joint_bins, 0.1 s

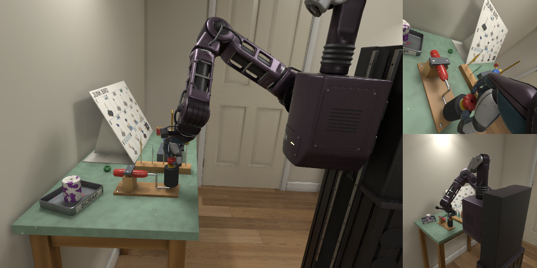R joints 122 1 -135 113 92 -73 156, 440 -41 96, 0 0 -100, 56 -83 0, 23, tips 13 15 91, 14 63 91, 5 37 56, -8 34 49, -18 33 45. Torso joints 605. Base. Camera 338 602 400, 3 -95 -30, -100 -5 7

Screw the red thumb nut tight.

124 143 131 141 96 130 106 72 128 129 128 128 128 128 128 127 131 128 128 128 128 127 131 128 128 128 128
